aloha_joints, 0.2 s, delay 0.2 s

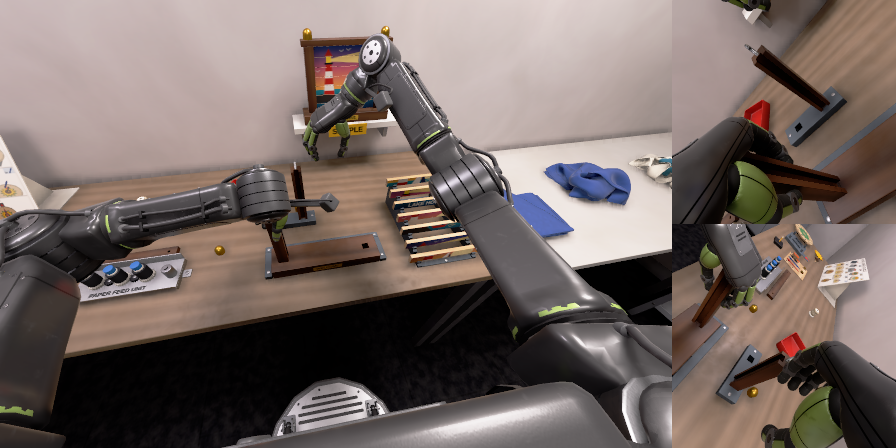R joints 83 11 -39 48 79 -95 -62, 616 -73 249, 14 0 -99, -3 100 -1, 48, tips 15 16 124, 21 78 125, 4 78 125, -12 79 122, -28 81 110. L joints 82 26 -81 117 46 -105 79, 463 72 153, 2 18 -98, -100 -2 -2, 25, tips 15 -27 124, 20 -67 126, 4 -67 126, -12 -60 122, -28 -62 110. Torso joints 436. Base. Camera 103 -13 553, 66 -10 -74, -15 -99 0
[1.435, 0.454, -1.418, 2.039, 0.809, -1.834, 1.384, 0.26, 0.015, -0.027, 0.124, 0.020, -0.067, 0.126, 0.004, -0.067, 0.126, -0.012, -0.060, 0.122, -0.028, -0.062, 0.110, 1.443, 0.185, -0.687, 0.839, 1.371, -1.665, -1.084, 0.50, 0.015, 0.016, 0.124, 0.021, 0.078, 0.125, 0.004, 0.078, 0.125, -0.012, 0.079, 0.122, -0.028, 0.081, 0.110, 0.436, 0.000, 0.000, 0.000]

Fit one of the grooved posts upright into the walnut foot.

[1.538, 0.456, -1.451, 2.034, 0.904, -1.816, 1.410, 0.47, 0.015, -0.016, 0.124, 0.020, -0.076, 0.126, 0.004, -0.076, 0.126, -0.012, -0.075, 0.122, -0.028, -0.076, 0.110, 1.475, 0.040, -0.715, 0.777, 1.327, -1.597, -1.013, 0.50, 0.015, 0.016, 0.124, 0.021, 0.079, 0.126, 0.004, 0.079, 0.125, -0.012, 0.079, 0.122, -0.027, 0.081, 0.110, 0.433, 0.000, 0.000, 0.000]
